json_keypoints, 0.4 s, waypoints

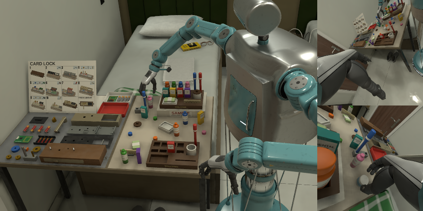R 353 -625 854, 0 0 -100, 96 27 0, 45, tips 15 17 125, 24 77 125, 7 77 125. L 376 305 1044, 0 0 -100, -47 88 0, 96, tips 15 12 123, 21 -106 124, 4 -106 125. Base. Camera 728 971 1854, -21 -80 -55, -95 31 -9
{"right": {"points": [353.5, -624.7, 973.6, 321.7, -633.7, 853.7, 384.6, -615.9, 853.5], "thumb": [15.3, 16.6, 124.5], "index": [23.6, 76.8, 125.4], "middle": [6.6, 77.1, 125.4]}, "left": {"points": [375.4, 305.2, 1164.1, 348.4, 356.0, 1043.9, 402.9, 253.6, 1044.4], "thumb": [15.2, 12.0, 123.1], "index": [21.2, -105.7, 124.2], "middle": [4.1, -106.2, 125.3]}, "base": [0.0, 0.0, 0.000]}

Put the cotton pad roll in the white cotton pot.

{"right": {"points": [352.9, -625.7, 957.1, 327.2, -633.1, 837.2, 378.1, -618.1, 837.1], "thumb": [15.3, 22.5, 124.5], "index": [23.6, 70.3, 125.4], "middle": [6.6, 70.7, 125.4]}, "left": {"points": [375.7, 305.1, 1165.0, 348.2, 355.7, 1044.8, 403.5, 253.8, 1045.2]}, "base": [0.2, 0.1, 0.000]}
